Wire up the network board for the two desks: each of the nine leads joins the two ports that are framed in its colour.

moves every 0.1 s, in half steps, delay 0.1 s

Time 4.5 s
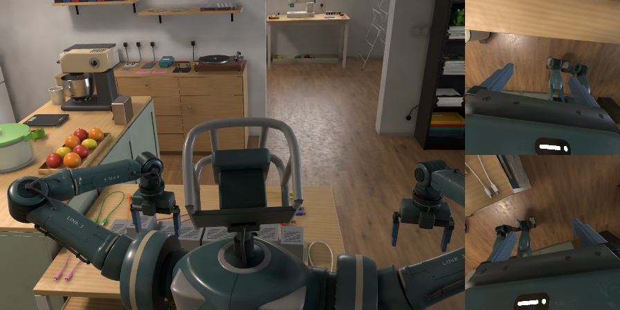C526 R616683472500600501597500477110e627624398 L440686500501600500597500477110e381626452

hold
R500504500 L500506500
R500518500e500518500 L500518500e500518500
R500536500e500536500 L500534500e500536500
R500548500e500546500 L500546500e500546500
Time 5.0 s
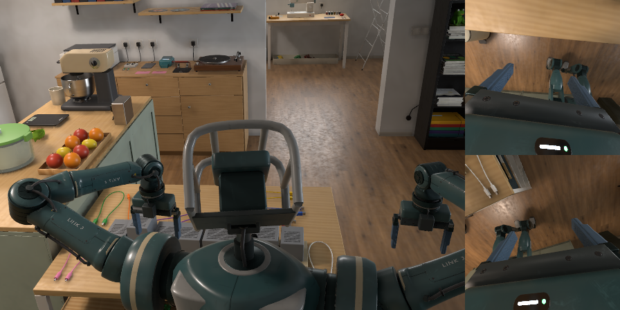C526 R616688472500600501597500477110e627628398 L440690500500600500597500477110e381630452

R500554500e502548500 L500554500e498548502
R500548500e502546500 L500550500e500546502
R500544500e500544500 L500544500e500544500
R500542500e500542500 L500542500e500542500
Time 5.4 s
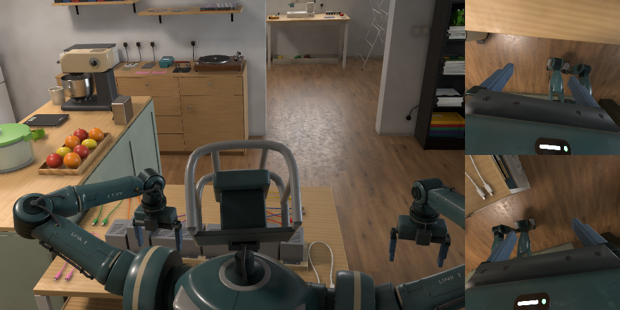C526 R616698472500600501597500477110e627637398 L440701500500600500597500477110e381640452

R500540500e500540500 L500540500e500540500
R500534500e498538500 L500534500e500538498
R500520500e496530498 L500520500e502530496
hold
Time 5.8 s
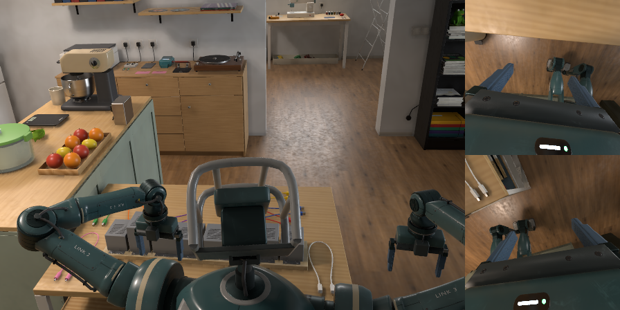C526 R616705472500600501597500477110e627645398 L440708500501600500597499477110e381648452

hold
hold
hold
hold
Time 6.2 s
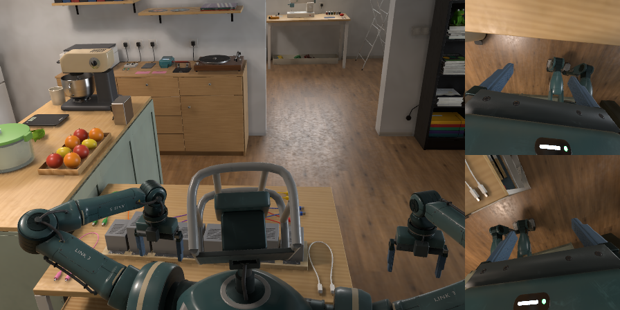C526 R616705472500600501597500477110e627646398 L440708500501600500597500477110e381648452

hold
L506502498498496496500
L516502497496490488500
L526500493495482480500e492512496
L536498491491474474500e490514494
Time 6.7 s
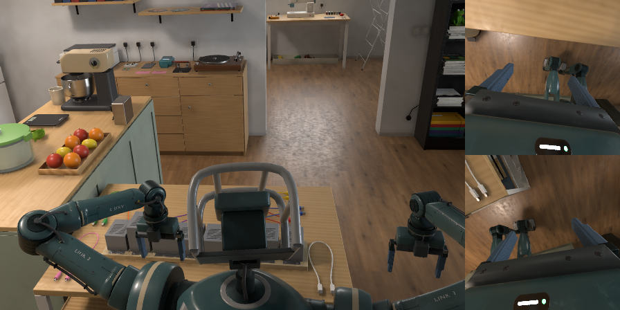C526 R616705472500600501597500477110e627645398 L443708499509600498598491485110e380650452

L548494492487466465500e488520494
L558488492484460457500e484528491
L566478493478452451500e484534493
L574466495468446445500e482540495
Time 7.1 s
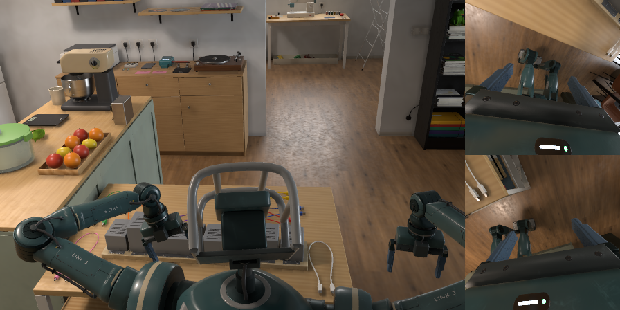C526 R616705472500600501597500477110e627645398 L455705497539592494591463516110e378655450

L580450503460442438500e484544497
L580434511450438434500e484548497
L575416521441436430500e486552499
L565402532431434427500e488552500
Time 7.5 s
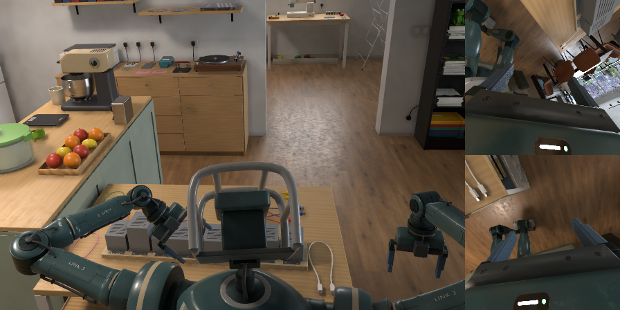C526 R616705472500600501597500477110e627645398 L471691499580560494548443567110e374664450

L550392544419436425500e490556502
L534386557409442421500e494558508
L515388573399446418500
L497400584393452420500
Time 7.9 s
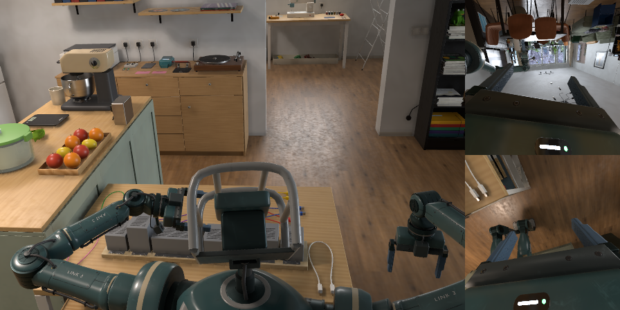C526 R616705472500600501597500477110e627645398 L479668512599508513488492599110e373675451

L481418589391458422500
L468442593391462424500
L463470591393466426500
L459494585395470428500
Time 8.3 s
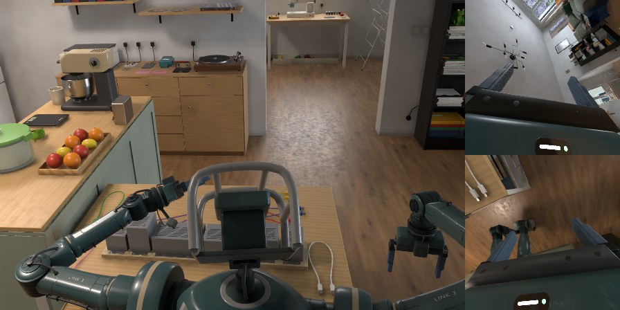C526 R616705472500600501597500477110e627645398 L472656531585478548482574565110e373683453

L457518576396472432500
L458542564398474436500e502522506
L462560553402474438500e504518508
L467574537406472444500e504518508
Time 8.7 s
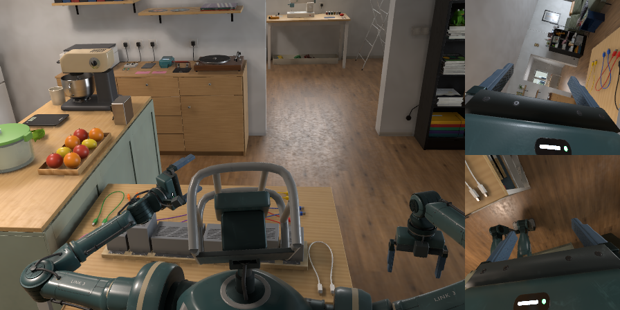C526 R616705472500600501597500477110e627646398 L463663545563489577521598496110e374688454

L471582521410472449500e502518506
L476590505414472453500
L480592493419472459500
L483590481425472465500
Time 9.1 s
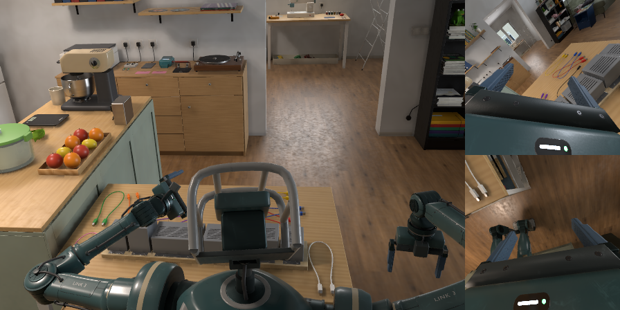C526 R616705472500600501597500477110e627646398 L458682546547522585558565451110e375692456

L485586469431474471500
L487578461437474478500
L490570460443476482500
L492560458448478486500e508514510
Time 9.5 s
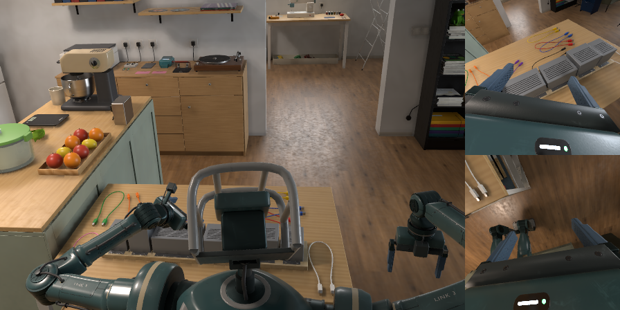C526 R616705472500600501597500477110e627646398 L456699539539552576578526443110e375693457

L492552458456480490500e504514506
L493542462464482493500e502510504
L493534468470486495500e504506504
L495524474476490497500e502506504
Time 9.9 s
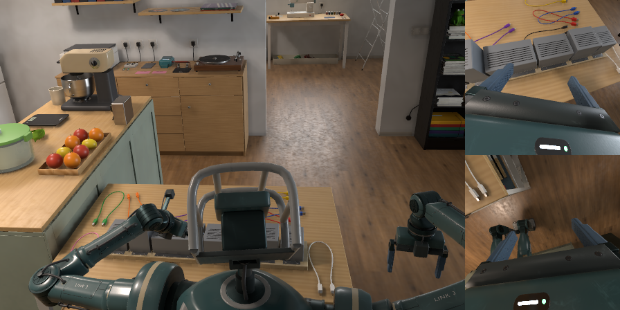C526 R616705472500600501597500477110e627645398 L455708530534570563586505449110e376695458

L495518480484492497500e504504502
L498510488492496500500e500502500
hold
L500500500498500500500
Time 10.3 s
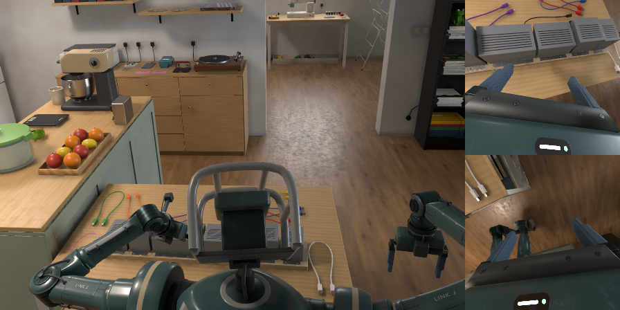C526 R616705472500600501597500477110e627645398 L454710527532574559588500452110e376695458

hold
L500500500500500500500
hold
R502502500502500500500
R508508498506500498500
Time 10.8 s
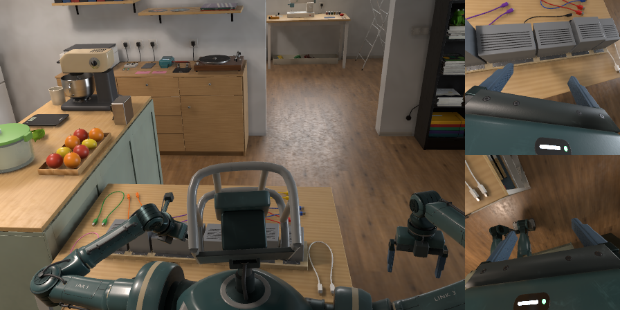C526 R616705472500600501597500477110e627646398 L454710527532574559588500452110e376695458

R514516497510500496500
R516522497516498495500
R512528502522496495500e523568463
R504532512528494495500e525586465
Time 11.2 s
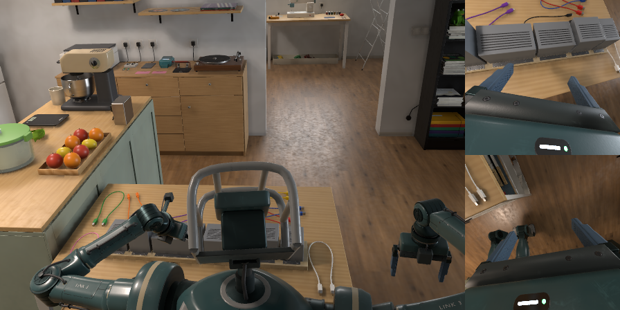C526 R619710472503599513598500479110e630655391 L454710527532574559588500452110e376695458

R493532524532492495500e523596471
R477526537536488495500e519600485
R460518549540486496500e514602501
R446506556540484496500e512598510
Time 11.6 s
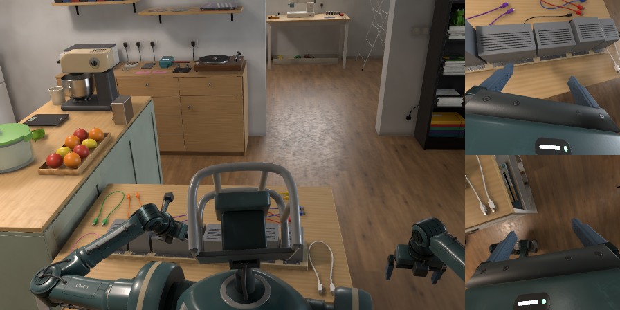C526 R614716479504592538599501487110e634676388 L454710527532574559588500452110e376696458

R438490558540482496500e505588526
R436482554538484497500
R442478544532486499500
R455480530524488499500
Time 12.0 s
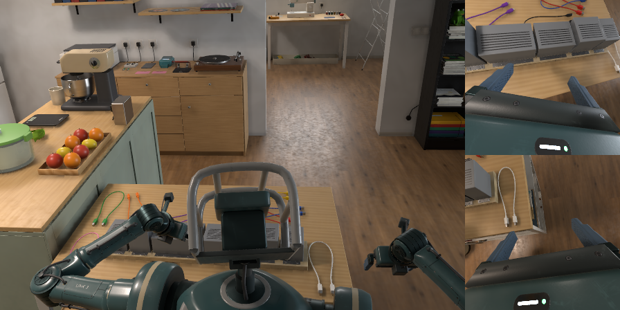C526 R601712491500578562600500499110e635692394 L454710527532574559588500452110e376696458

R473486517514492501500
R490494508
hold
hold
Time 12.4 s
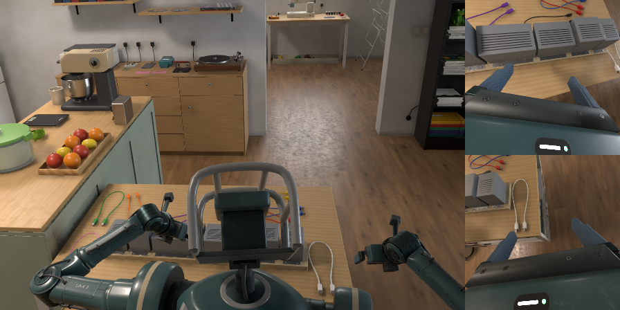C526 R597710493498574567600500503110e635695395 L454710527532574559588500452110e376696458

hold
B500500498
R500500500 B500500493
B501501486
B501501478
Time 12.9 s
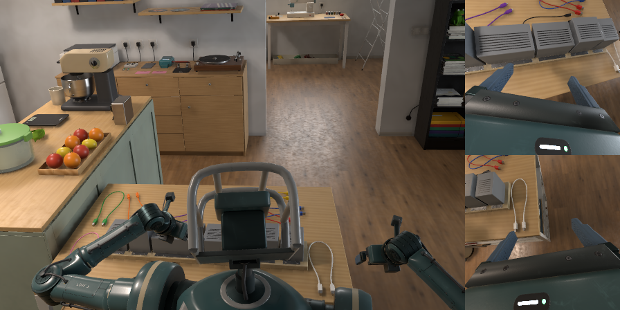C526 R599710491499574567600500501110e634695393 L457710528533574558587500450110e377696461

B501501470
L500500500 B501501463
B501502457
B502502450
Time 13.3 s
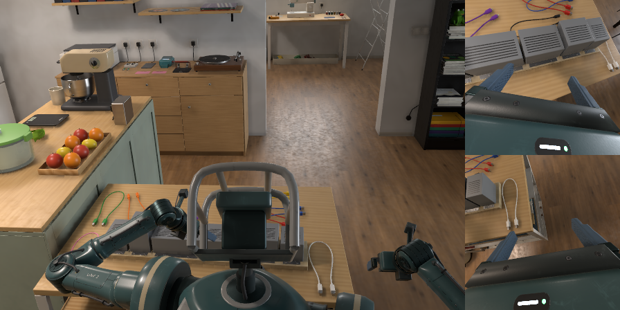C526 R607710481506574567600500490110e632695379 L469710533539574554581500442110e384696474

B502502443
B502502438
B502502433
B503503429
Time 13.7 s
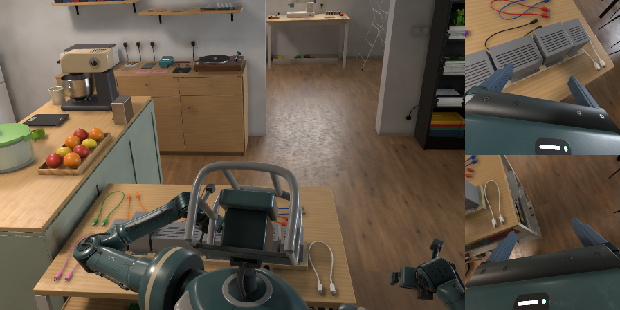C526 R619710461518574564596500473110e625695357 L492710537548574546569500428110e398696495

B503503424
B503503420
B503503418
B503503417
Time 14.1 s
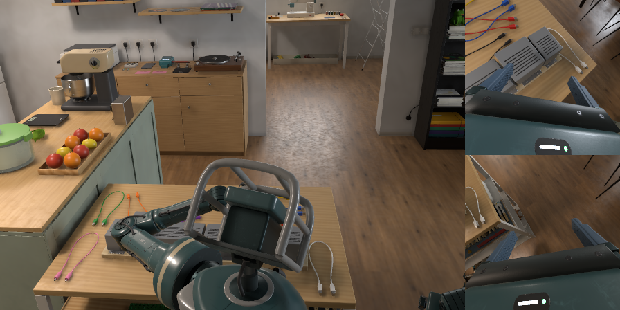C526 R628710434533574558587501451110e610695331 L523710537558574534551500414110e421696518

B503503416
B503503414
B504503414
B504503415
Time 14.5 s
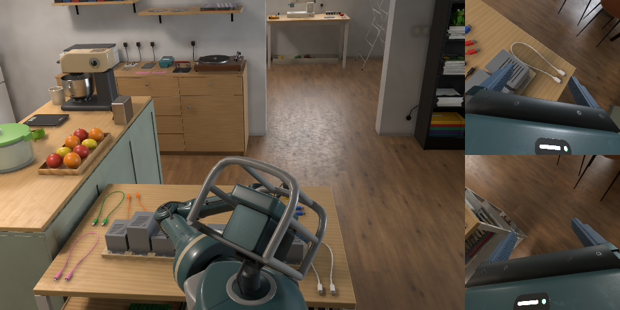C526 R631710402546574548572501431110e587695307 L555710529564574518527500404110e451696536

B503503418
B503503420
B503502423
B503502425
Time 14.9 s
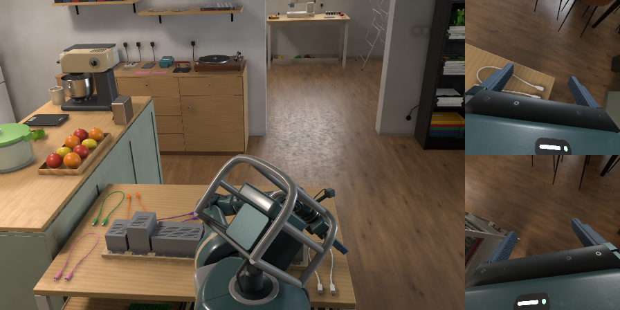C526 R626710373556574536553500415110e561695291 L583710513567574502504500400110e484696545

B502502429
B502503434
B502503441
B502502446
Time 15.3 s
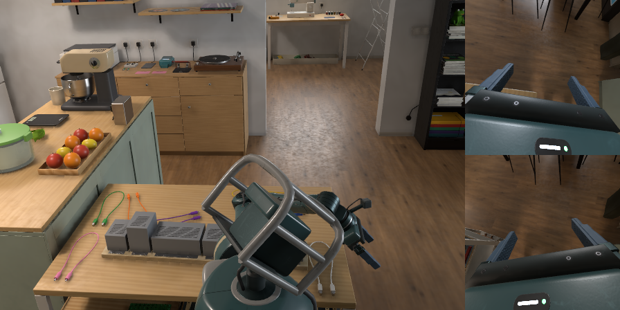C526 R617710350562574524536501407110e537695282 L602710496566574489484500401110e511696547

B502501452
B502501459
B501501466
B501501473
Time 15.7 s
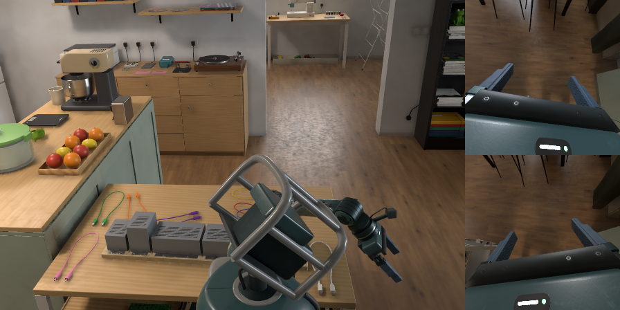C526 R609710336565574516523500403110e521695279 L612711483564574481472500404110e529696545

B500501480
B500501488
hold
B503499503
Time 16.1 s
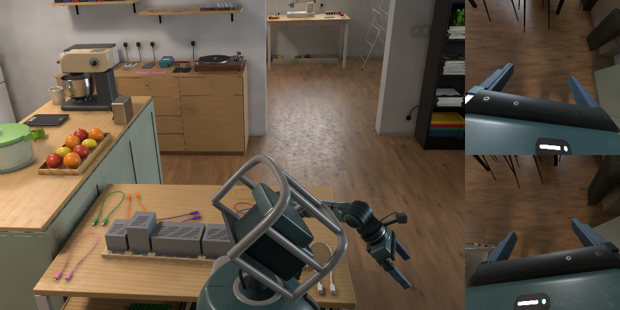C526 R605710332566574513519500402110e515695279 L615710479563574478468500405110e534696544

B508497508
B513495513
B518493519
R500500500 B523492524
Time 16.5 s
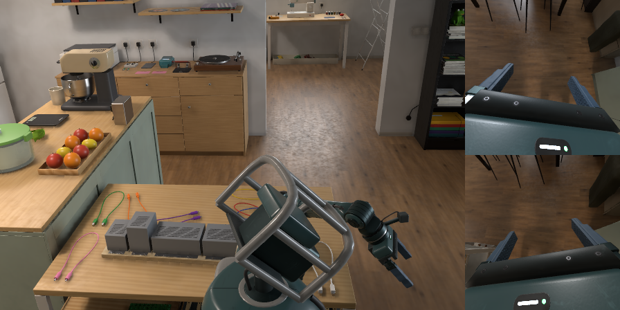C526 R613710334565574516523500403110e525695277 L617710481564574481471500404110e534696543

B527490529
B532489534
B537487539
B541486544
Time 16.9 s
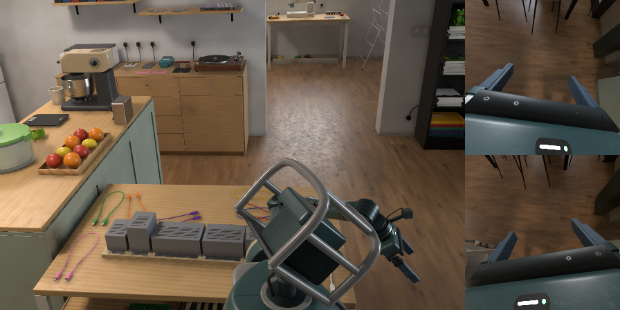C526 R633710340563574522532500405110e551695275 L623710487566574487481500402110e534696540

B545484548
B549483552
B553482556
B556482559
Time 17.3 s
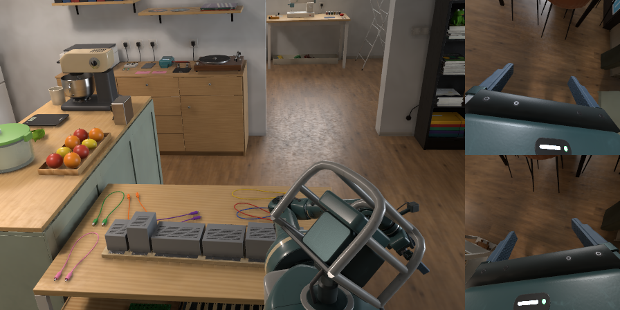C526 R663710353559574531546500411110e592695276 L631710496567574497496500400110e535696536

B560481563
B562480565
B564479568
B567479571
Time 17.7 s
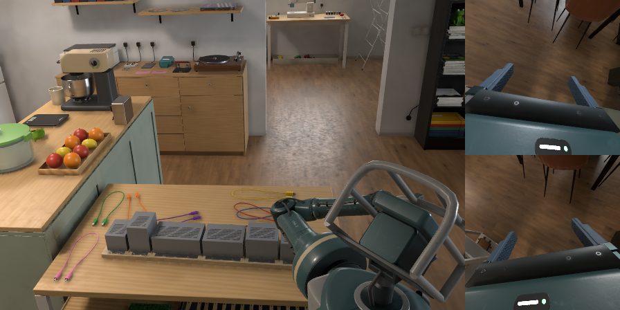C526 R698710376552574542563500422110e643695287 L638710511566574510515500401110e536696531

B569478573
B570478574
B571477575
B572477576
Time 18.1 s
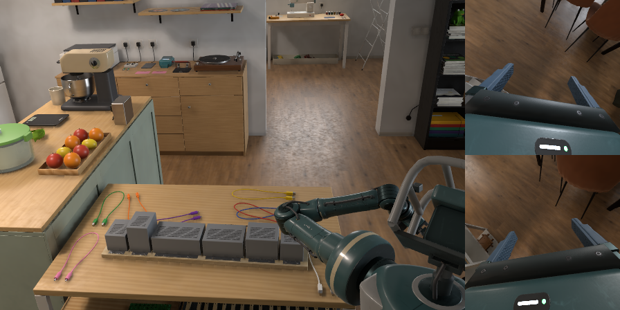C526 R731710410541574552578500438110e696695311 L643710528562574524536500407110e539696525

B573477576
B573478576
B573478576
B571478576
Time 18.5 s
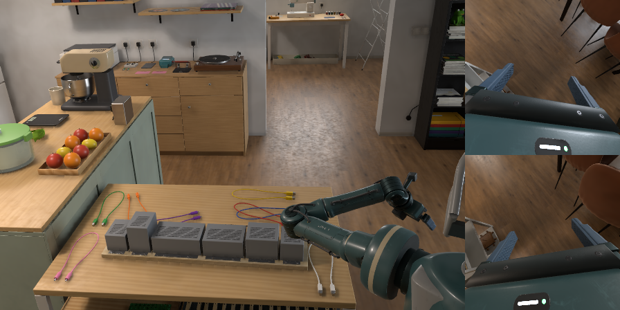C526 R756711451528574560590501457110e745695347 L645710547555574538556500417110e544696521

B570477575
B568478572
B567479570
B565479569
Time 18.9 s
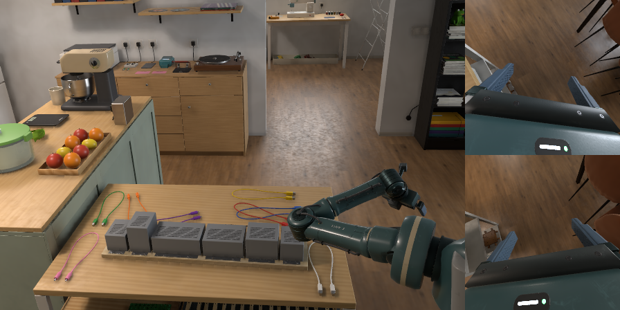C526 R771710495515574565597501478110e783695392 L641710565546574549573500432110e549696517

B562480566
B560480563
B557481559
B553482556
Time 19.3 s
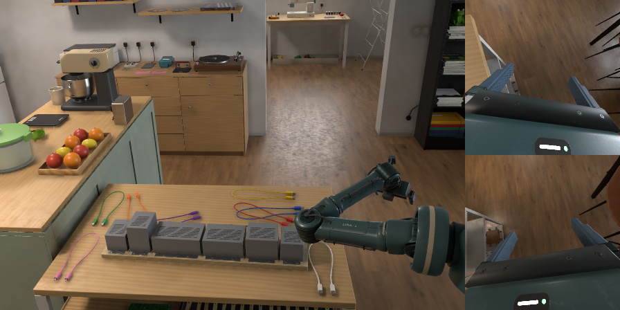C526 R777711536502575567600501496110e807695436 L636711580536574556585500447110e554696515

B549484553
B545485548
B541486543
B537487539
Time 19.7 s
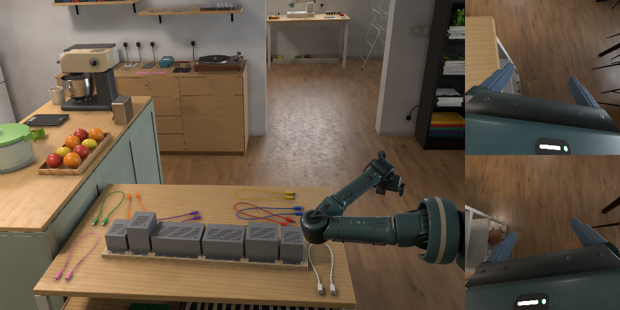C526 R775710567492574566599500511110e820695473 L629710590527574561591500460110e558696515

B532488534
B527490530
B523492525
B518493519
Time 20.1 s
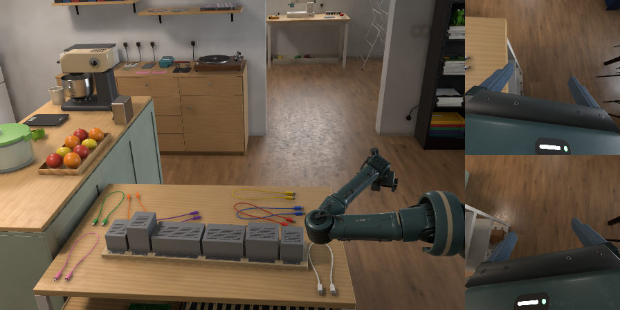C526 R772711587486574565598500520110e825695497 L625710596521574563595500468110e560696514

B513495513
B507497508
B503499503
B504500501
